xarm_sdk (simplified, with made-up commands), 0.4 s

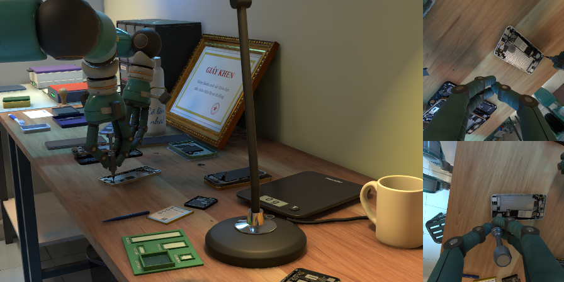R 496 -113 59, 6 8 -100, 94 33 8, 3, tips 0 -10 144, 12 8 146, -12 12 145. L 581 20 56, -28 -12 -95, -70 -65 29, 0, tips 0 4 145, 12 -4 146, -12 -5 146. Base. Camera 172 -1256 391, 43 87 -25, 90 -45 -2
right.set_servo_cartesian([496.0, -112.5, 59.1, 175.4, -3.4, 109.5])
right.set_gripper_position(20)
right.move_thumb(0.0, -10.2, 144.3)
right.move_index(11.5, 7.9, 146.0)
right.move_middle(-11.5, 12.0, 145.3)
left.set_servo_cartesian([581.1, 20.0, 56.3, 162.9, 5.7, -48.6])
left.set_gripper_position(0)
left.move_thumb(0.0, 4.3, 144.6)
left.move_index(11.5, -3.9, 146.2)
left.move_middle(-11.5, -5.1, 145.9)
base.move(0.0, 0.0, 0.0)

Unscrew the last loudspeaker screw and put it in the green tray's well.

right.set_servo_cartesian([495.9, -112.4, 60.3, 175.5, -3.4, 109.4])
right.set_gripper_position(0)
right.move_thumb(0.0, 9.8, 134.3)
right.move_index(11.5, -2.1, 142.0)
right.move_middle(-11.5, -9.0, 135.3)
left.set_servo_cartesian([581.3, 20.1, 56.4, 162.9, 5.7, -48.6])
left.move_thumb(0.0, 2.7, 144.0)
left.move_index(11.5, -2.6, 145.5)
left.move_middle(-11.5, -4.1, 145.5)
base.move(0.2, 0.0, 0.0)
